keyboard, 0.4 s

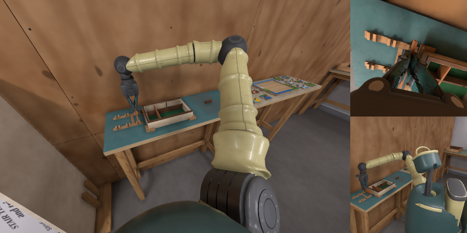R -242 387 579, 0 100 -1, 92 1 39, 5. Camera 457, 0 62 78, 100 0 0

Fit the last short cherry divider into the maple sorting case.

> d8 r31 w2 x5
